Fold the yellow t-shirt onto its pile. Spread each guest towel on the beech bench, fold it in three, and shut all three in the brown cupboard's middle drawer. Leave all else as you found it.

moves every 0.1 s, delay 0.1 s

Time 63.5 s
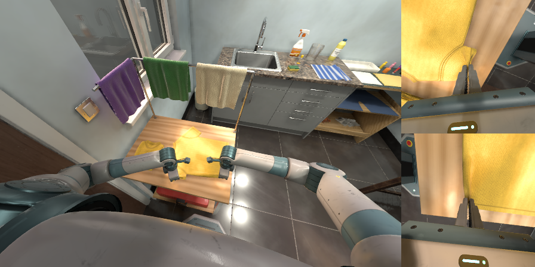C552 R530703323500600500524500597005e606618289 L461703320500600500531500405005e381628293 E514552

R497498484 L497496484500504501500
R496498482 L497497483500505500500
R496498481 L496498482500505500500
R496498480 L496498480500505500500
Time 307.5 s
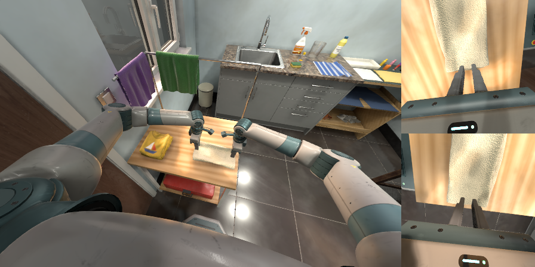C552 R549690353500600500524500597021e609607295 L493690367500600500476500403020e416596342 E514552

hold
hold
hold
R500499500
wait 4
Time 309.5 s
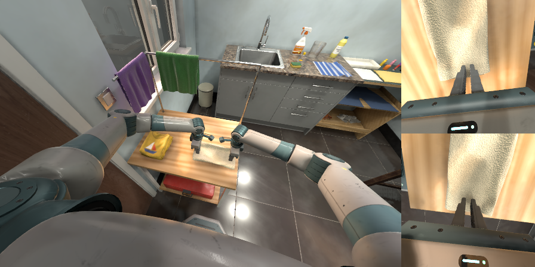C552 R547701352500600500524500597014e606611294 L494701365500600500476500403013e418602340 E514552

R500500499500500500495 L500500499500500500495
hold
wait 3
R500501499 L500500499
R500502499501500500500 L500502499500501500505
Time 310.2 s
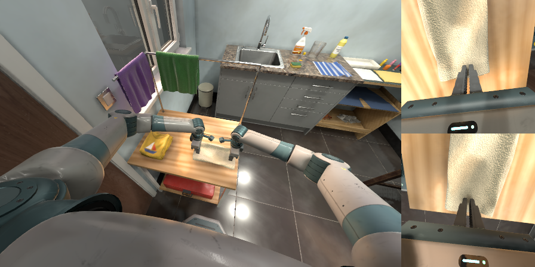C552 R547702352500600500524500597008e606611294 L494702365500600500476500403007e419602340 E514552

R500502498
hold
L500500499500500500497
hold
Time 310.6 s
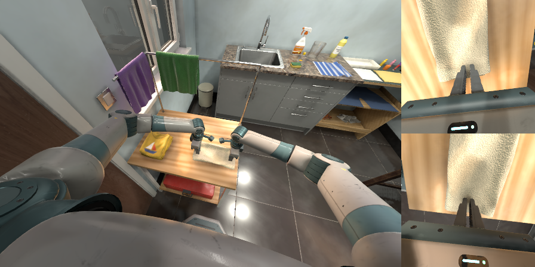C552 R547702352500600500524500597008e606612294 L494702365500600500475500403012e419603340 E514552

R500501497 L500500497
R499501494 L499500494
R498500489 L497500489
R496500484 L495500483
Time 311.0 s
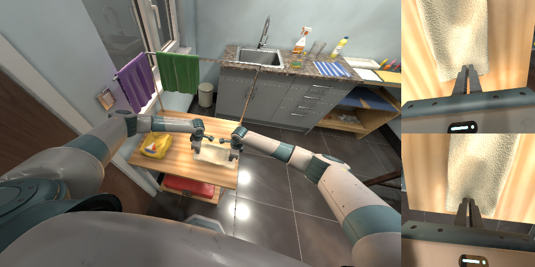C552 R547703351500600501524499597008e606612293 L494702364500600500476500403007e418603339 E514552

R494500479 L494500478
R493500475 L493500474
R493500473 L492501472
R493500471 L492501471
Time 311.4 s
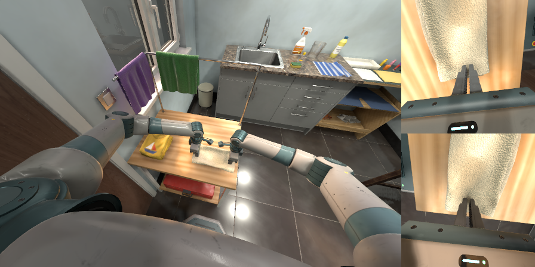C552 R545702344500600501524499597008e608614291 L492702357500600501476501403007e415604338 E514552

R493501471 L492501471
R493501471 L492500471
R493501471 L491500471
R492501471 L491501471
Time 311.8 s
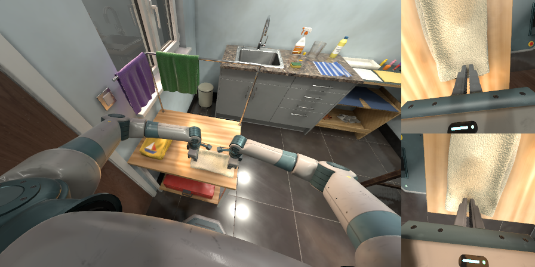C552 R543703337500600501524499597008e610615288 L490702350500600501476501403007e412605337 E514552

R492501470 L492501470
R492500471 L492501470
R492500471 L491501470
R492501471 L491501470
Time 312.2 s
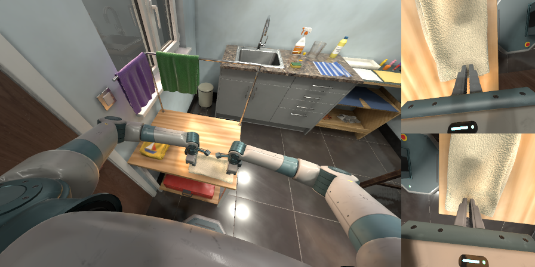C552 R540703327500600501524499597008e612618284 L487702341500600501476501403007e407606334 E514552

R493501470 L492501471
R493501470 L492501471
R493501472 L492501472
R493501474 L492501474
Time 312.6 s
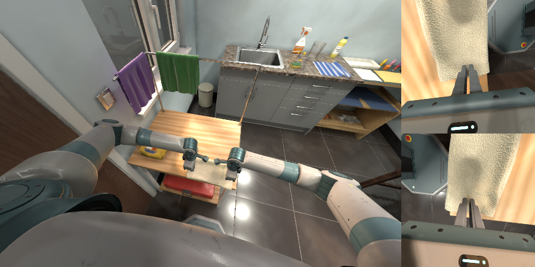C552 R538703320500600501524499597008e613619282 L485703333500600501476501403007e405608332 E514552

R494501478 L493501478
R496501483 L495501483
R498501488 L497501488
L498501492
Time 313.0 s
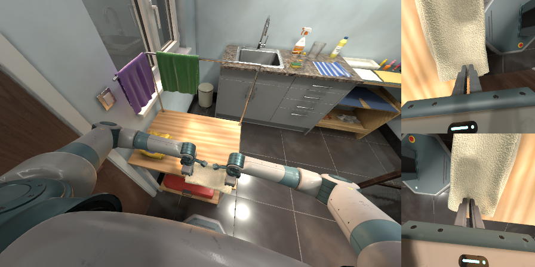C552 R537703314500600501524499597008e613621279 L483703327500600501476501403007e402609330 E514552

hold
hold
hold
hold
R500495498500500500507 L499496498501500500507
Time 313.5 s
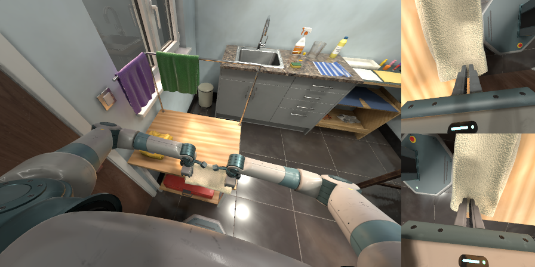C552 R536703313500600501524499597008e613622279 L483703326500600500476501403007e402610330 E514552

R500490498502500499519 L499490497502500500519
R500481498503500499500 L499481497503500500500
R500473498505500499512 L499474497505499499512
R500466498507500498500 L499467497507499499500
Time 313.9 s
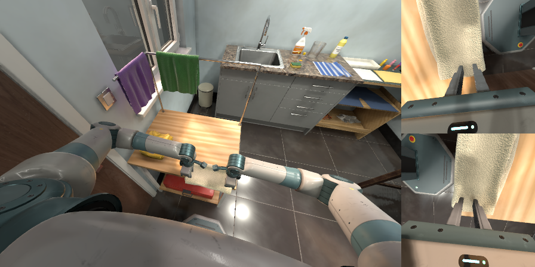C552 R536698312501600503524497597038e614621279 L483698326501600503476503403038e401608330 E514552

R499462497509500498511 L499463496509500498511
R498460495511500497500 L499460495511500498500
R498460494511500497507 L499459494512500497508
R498463492511500497500 L499462493511500497500
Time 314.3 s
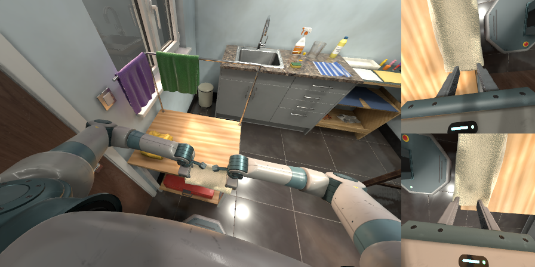C552 R536688312503599513524487596057e615619280 L483688325503599512476513404057e399606330 E514552

R499467492510500497504 L499467492510500497503
R499474493508500498500 L499474493508500498500
R499481495506500498500 L499481494
L500488496503500500500
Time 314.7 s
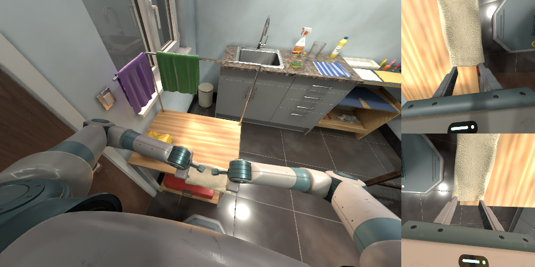C552 R536678310505597523523476594060e615618281 L482678323506597523477524406060e397605330 E514552

R500494498 L500494498
L501497499501500500500
L500499499
hold
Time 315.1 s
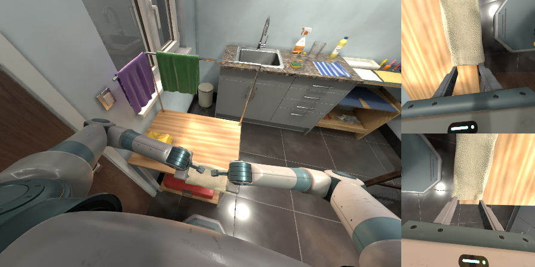C552 R536676309506597525523474594060e615618281 L482676322506597525477525406060e398605330 E514552

hold
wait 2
B500499498
B501498493
B503495485
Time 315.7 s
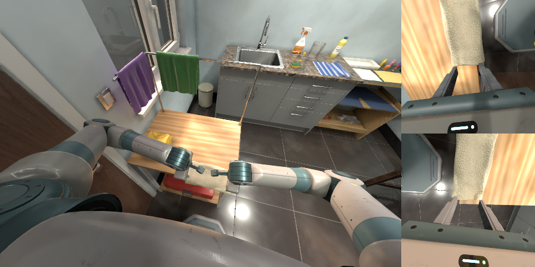C552 R536676309506597525523474594060e615618281 L482676322506597525477525406060e398605331 E514552

B505492476
B506489467
B508486459
B509484452
